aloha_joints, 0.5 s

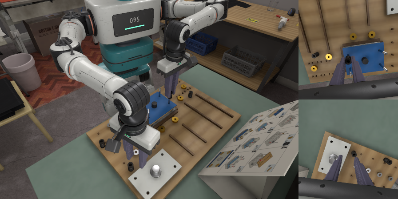R joints 95 20 -90 38 -89 95 -98, 638 -257 103, 0 0 -100, -91 -42 0, 38. L joints 104 11 -94 85 -76 90 -95, 454 -1 123, 0 0 -100, 21 -98 0, 19. Torso joints 331. Base. Camera 890 -369 619, -62 38 -69, 51 86 1
[1.811, 0.190, -1.643, 1.477, -1.331, 1.570, -1.657, 0.15, 1.664, 0.351, -1.565, 0.656, -1.547, 1.660, -1.702, 0.30, 0.331, 0.000, 0.000, 0.000]

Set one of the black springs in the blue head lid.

[1.755, 0.195, -1.680, 1.501, -1.385, 1.514, -1.645, 0.11, 1.664, 0.351, -1.565, 0.656, -1.547, 1.660, -1.702, 0.30, 0.332, 0.000, 0.000, 0.000]
